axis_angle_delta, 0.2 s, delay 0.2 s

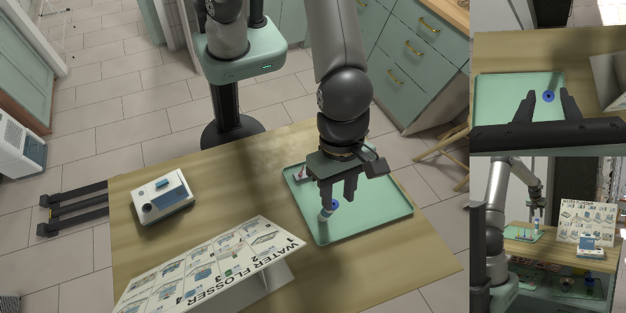R 710 32 128, 43 2 -90, 5 -100 0, 40. Base. Camera 821 -197 605, -50 12 -86, 31 95 -5

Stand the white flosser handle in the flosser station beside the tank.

position: -0.1 -0.1 -1.6
base: 0.0 0.0 0.0
